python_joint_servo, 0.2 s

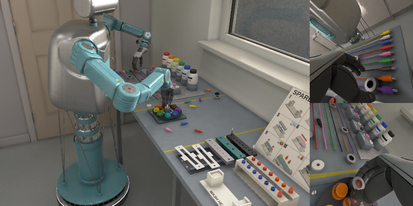R joints 70 46 -75 114 68 -56 3, 461 -96 43, 0 0 -100, 46 89 0, 29, tips 15 25 125, 25 68 126, 7 69 125. L joints 96 95 -106 100 120 -88 -119, 280 459 46, 0 0 -100, 48 88 0, 55, tips 15 -12 125, 24 -82 126, 6 -82 125. Torso joints 264. Base. Camera 388 -1457 725, 1 89 -45, 100 0 1
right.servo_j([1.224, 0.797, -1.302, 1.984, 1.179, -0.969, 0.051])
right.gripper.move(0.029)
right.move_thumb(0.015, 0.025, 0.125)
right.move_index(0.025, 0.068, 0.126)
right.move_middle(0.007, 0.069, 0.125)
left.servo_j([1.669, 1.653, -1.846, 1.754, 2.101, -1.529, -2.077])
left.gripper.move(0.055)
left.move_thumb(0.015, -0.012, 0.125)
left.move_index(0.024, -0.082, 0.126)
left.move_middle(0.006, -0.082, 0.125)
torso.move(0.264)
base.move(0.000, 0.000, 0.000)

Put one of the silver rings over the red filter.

right.servo_j([1.225, 0.798, -1.302, 1.985, 1.179, -0.970, 0.051])
right.move_thumb(0.015, 0.024, 0.125)
right.move_index(0.025, 0.069, 0.126)
right.move_middle(0.007, 0.070, 0.125)
